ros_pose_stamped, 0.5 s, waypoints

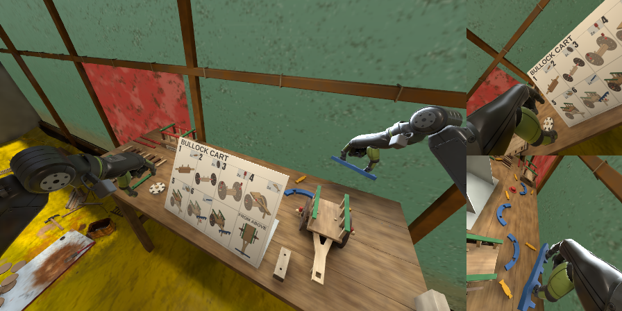R 591 -370 216, 2 -7 -100, 80 60 -2, 38, tips 14 11 124, 15 82 125, 6 45 63, -10 43 56, -22 42 50. L 442 300 225, 25 0 -97, -91 34 -23, 41, tips 15 -9 124, 15 -85 126, 6 -43 74, -10 -40 66, -22 -39 60. Base. Camera 109 6 580, 81 7 -58, 8 -100 0
right_pose: {position: {x: 0.5913, y: -0.3698, z: 0.2165}, orientation: {x: 0.448, y: 0.893, z: -0.025, w: 0.024}}
right_gripper: {position: 0.0382}
right_thumb: {thumb_x: 0.0140, thumb_y: 0.0107, thumb_z: 0.1242}
right_index: {index_x: 0.0151, index_y: 0.0823, index_z: 0.1254}
right_middle: {middle_x: 0.0061, middle_y: 0.0455, middle_z: 0.0625}
right_ring: {ring_x: -0.0100, ring_y: 0.0433, ring_z: 0.0556}
right_little: {little_x: -0.0219, little_y: 0.0420, little_z: 0.0504}
left_pose: {position: {x: 0.4424, y: 0.2996, z: 0.2253}, orientation: {x: -0.569, y: 0.812, z: -0.071, w: 0.105}}
left_gripper: {position: 0.0407}
left_thumb: {thumb_x: 0.0151, thumb_y: -0.0085, thumb_z: 0.1243}
left_index: {index_x: 0.0146, index_y: -0.0851, index_z: 0.1256}
left_middle: {middle_x: 0.0061, middle_y: -0.0434, middle_z: 0.0739}
left_ring: {ring_x: -0.0098, ring_y: -0.0400, ring_z: 0.0660}
left_little: {little_x: -0.0217, little_y: -0.0393, little_z: 0.0595}
base: {forward: 0.0000, left: 0.0000, turn_left: 0.000}

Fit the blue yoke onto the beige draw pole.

right_pose: {position: {x: 0.5910, y: -0.3695, z: 0.2168}, orientation: {x: 0.446, y: 0.894, z: -0.025, w: 0.025}}
right_gripper: {position: 0.0229}
right_thumb: {thumb_x: 0.0158, thumb_y: 0.0397, thumb_z: 0.1184}
right_index: {index_x: 0.0181, index_y: 0.0530, index_z: 0.1196}
right_middle: {middle_x: 0.0061, middle_y: 0.0450, middle_z: 0.0629}
right_ring: {ring_x: -0.0103, ring_y: 0.0427, ring_z: 0.0558}
right_little: {little_x: -0.0213, little_y: 0.0415, little_z: 0.0507}
left_pose: {position: {x: 0.4424, y: 0.2996, z: 0.2253}, orientation: {x: -0.569, y: 0.812, z: -0.072, w: 0.105}}
left_gripper: {position: 0.0412}
left_thumb: {thumb_x: 0.0155, thumb_y: -0.0080, thumb_z: 0.1243}
left_index: {index_x: 0.0156, index_y: -0.0859, index_z: 0.1256}
left_middle: {middle_x: 0.0062, middle_y: -0.0437, middle_z: 0.0733}
left_ring: {ring_x: -0.0099, ring_y: -0.0399, ring_z: 0.0660}
left_little: {little_x: -0.0216, little_y: -0.0394, little_z: 0.0593}
base: {forward: -0.0186, left: 0.1274, turn_left: -0.193}
